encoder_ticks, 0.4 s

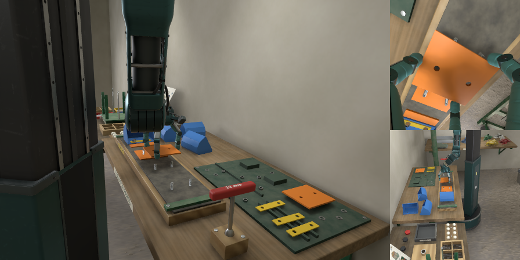R joints -111 16 91 -39 -95 -111, 2 407 942, 0 0 -100, -83 -56 0, 112, tips 0 -64 154, 56 32 152, -55 32 153. Torso joints 812. Base. Camera 206 -428 1242, -9 96 -26, 99 11 4
791,2235,3080,1604,970,786,112,0,-64,154,56,32,152,-55,32,153,812,0,0,2048

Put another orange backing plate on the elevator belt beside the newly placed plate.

793,2151,3155,1599,974,784,97,0,-57,154,35,24,152,-34,24,153,812,0,0,2048
